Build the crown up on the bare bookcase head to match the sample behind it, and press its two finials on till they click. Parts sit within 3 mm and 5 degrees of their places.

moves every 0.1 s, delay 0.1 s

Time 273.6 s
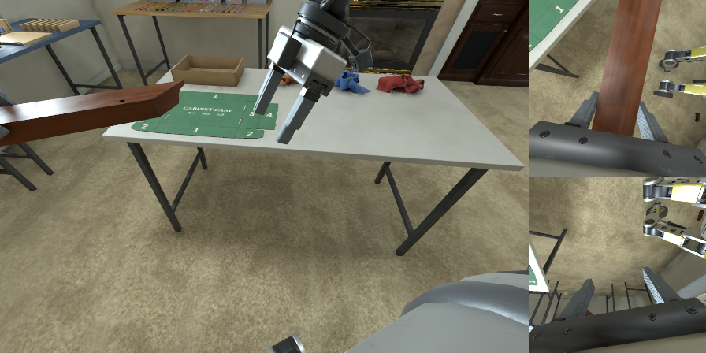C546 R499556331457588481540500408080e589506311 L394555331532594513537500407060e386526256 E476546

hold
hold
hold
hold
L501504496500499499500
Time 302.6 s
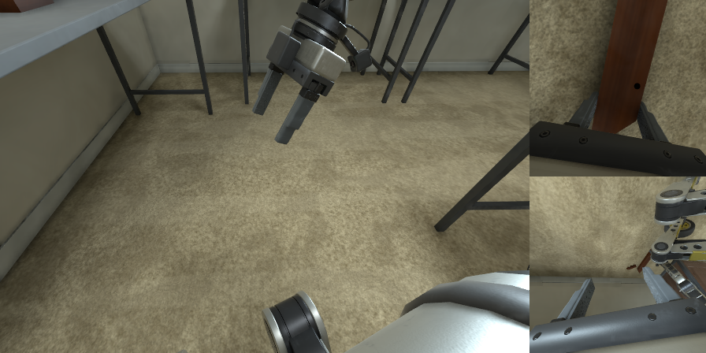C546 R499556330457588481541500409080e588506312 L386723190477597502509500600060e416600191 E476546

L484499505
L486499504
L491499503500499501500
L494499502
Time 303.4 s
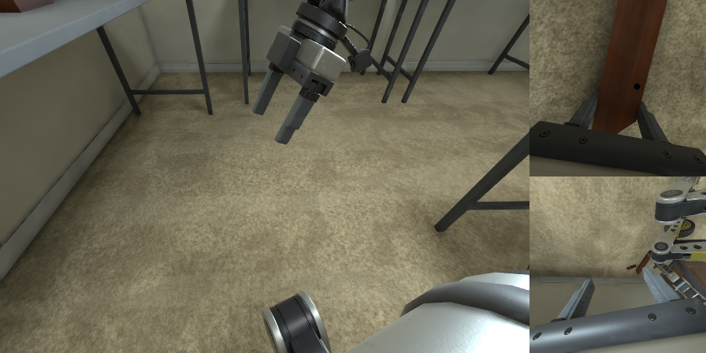C546 R499557330457588481541500409080e588506312 L379723192476597502507500600060e417602198 E476546

hold
B500500499
B500500497
B500500494
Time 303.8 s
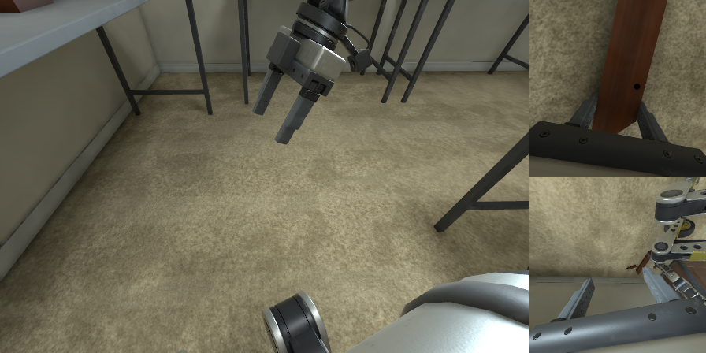C546 R499557330457588481541500409080e588506312 L379723192476597502506500600060e417602198 E476546

B500500492
B500500489
B500500487
B500500486
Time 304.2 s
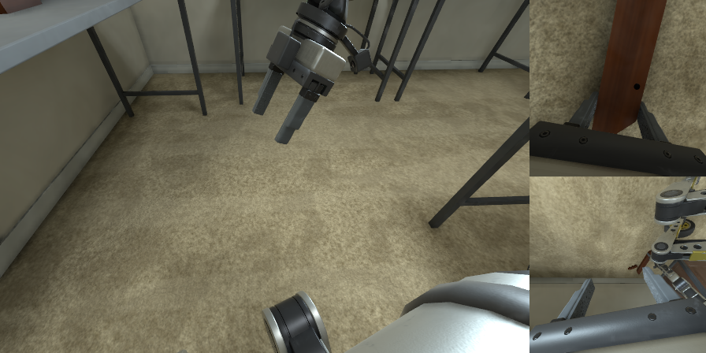C546 R499557330457588481541500409080e588506312 L379723192476597501506500600060e417602198 E476546

B500500484
B500500482
B500500480
B500500479
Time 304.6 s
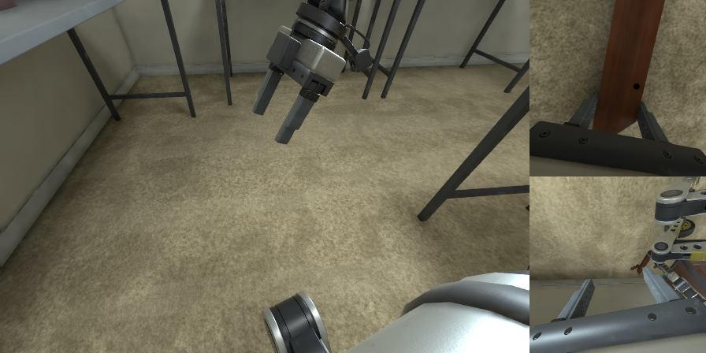C546 R499557330457588481541500409080e588506312 L379723192476597501505500600061e417602198 E476546

B500500479
B500500478
B500500477
L500500502 B500500477
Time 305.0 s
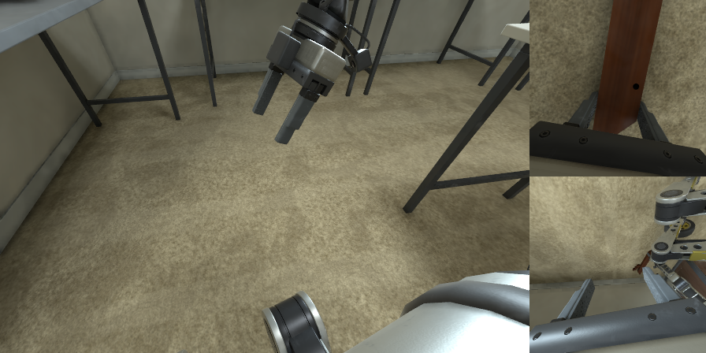C546 R499557330457588481541500409080e588506312 L379723192476597501505500600061e417602198 E476546

B500500477
B500500477
B500500477
B500500478
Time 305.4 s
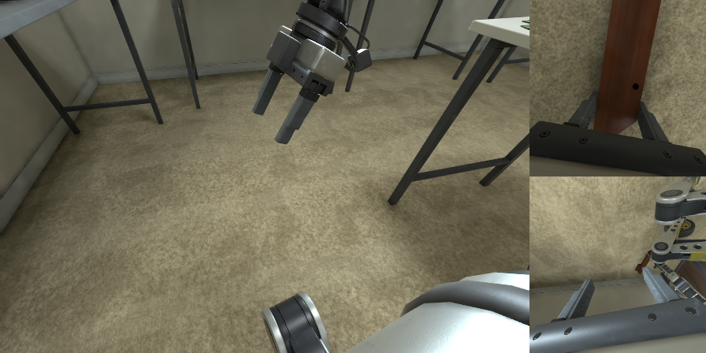C546 R499557330457588481541500409080e588506312 L379723192476597501505500600061e417602198 E476546

B500500479
B500500480
B500500482
L500500501 B500500484
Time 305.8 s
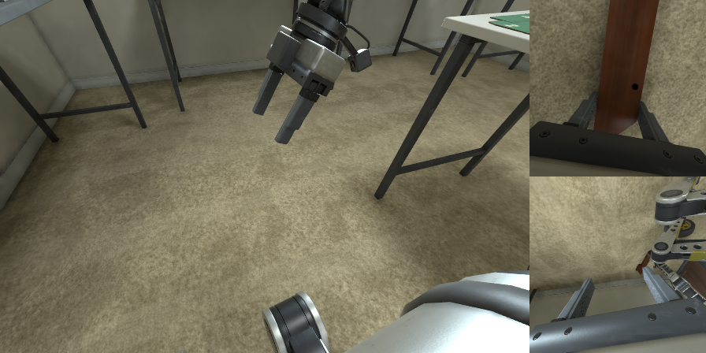C546 R499557330457588481541500409080e588506312 L379723192476597501505500600062e417602199 E476546

B500500485
B500500486
B500500489
B500500491
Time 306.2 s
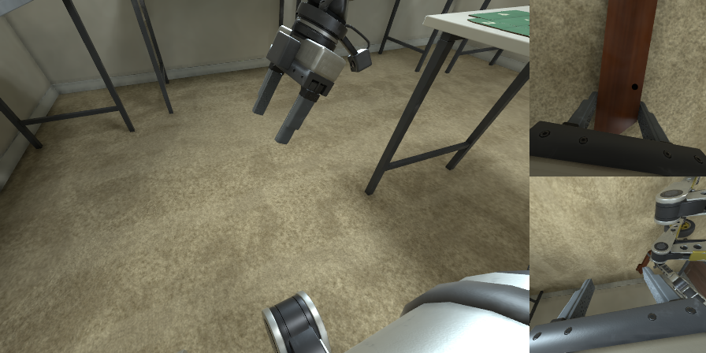C546 R499557330457588481541500409080e588506312 L379723192476597501505500600062e417602199 E476546

B500500493
B500500496
hold
hold
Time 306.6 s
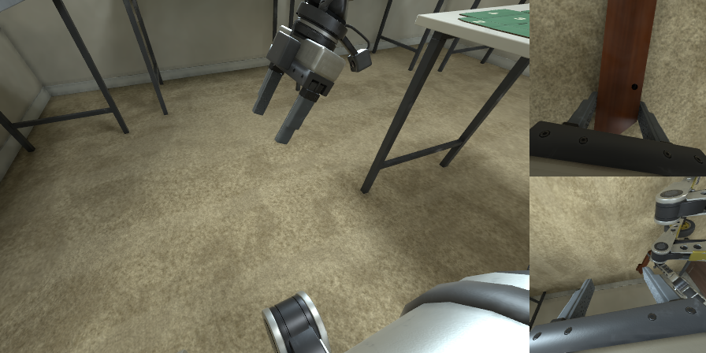C546 R499557330457588481541500409080e588506312 L379723192476597501506500600062e417602199 E476546

hold
L500500500500500500500
B500500498
B500500488
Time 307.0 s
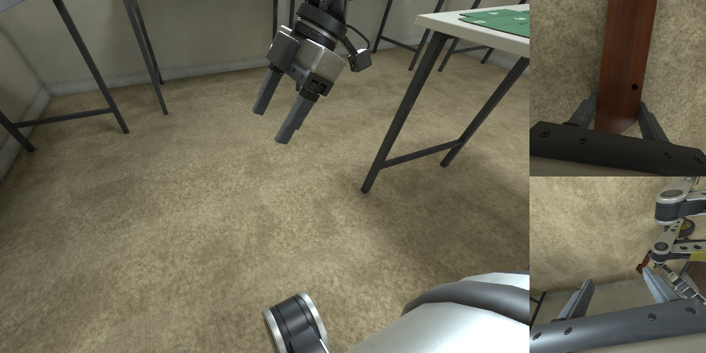C546 R499557330457588481541500409080e588506312 L379723192476597501505500600062e417603199 E476546

B500500473
R501500500 B500500457
L500500504 B500500445
B500500437
